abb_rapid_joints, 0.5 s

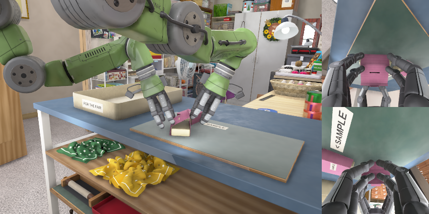R joints -13 19 46 28 148 138 -88, 511 -9 902, -33 26 -91, -61 -79 0, 3, tips 18 -10 147, 18 10 147, -18 10 146, -18 -9 147. L joints -16 -27 34 104 155 107 36, 432 53 890, 33 -26 -91, 61 79 0, 52, tips 18 34 147, 18 -34 146, -18 -34 146, -18 34 147. Torso joints 764. Base. Camera 15 -522 1117, 54 80 -25, 83 -56 2
T_ROB_R: MoveAbsJ [-13.5,18.8,46.0,28.1,147.8,138.0,-87.7], vmax, fine, tool0;
T_ROB_R: g_MoveTo 3.1;
T_ROB_R: Set_thumb [18.4,-9.5,146.6];
T_ROB_R: Set_index [18.4,9.6,146.5];
T_ROB_R: Set_middle [-18.4,10.0,146.2];
T_ROB_R: Set_ring [-18.4,-9.3,146.5];
T_ROB_L: MoveAbsJ [-16.5,-26.9,34.4,104.4,154.9,107.0,36.1], vmax, fine, tool0;
T_ROB_L: g_MoveTo 52.0;
T_ROB_L: Set_thumb [18.5,34.2,146.6];
T_ROB_L: Set_index [18.4,-33.8,146.5];
T_ROB_L: Set_middle [-18.4,-34.3,146.3];
T_ROB_L: Set_ring [-18.4,34.0,146.8];
Set_torso [764.0];
Set_base [0.0,0.0,0.0];

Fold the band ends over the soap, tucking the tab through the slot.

T_ROB_R: MoveAbsJ [-13.2,19.0,45.7,28.1,148.0,137.9,-87.3], vmax, fine, tool0;
T_ROB_R: g_MoveTo 3.7;
T_ROB_R: Set_thumb [18.4,-9.7,146.7];
T_ROB_R: Set_index [18.4,9.7,146.4];
T_ROB_R: Set_middle [-18.4,10.3,146.3];
T_ROB_R: Set_ring [-18.4,-11.4,146.6];
T_ROB_L: MoveAbsJ [-17.2,-25.0,34.5,102.6,154.4,107.6,36.4], vmax, fine, tool0;
T_ROB_L: Set_thumb [18.5,34.4,146.6];
T_ROB_L: Set_index [18.4,-33.7,146.6];
T_ROB_L: Set_middle [-18.4,-33.5,146.5];
T_ROB_L: Set_ring [-18.4,33.3,146.4];
Set_base [0.1,0.0,0.0];
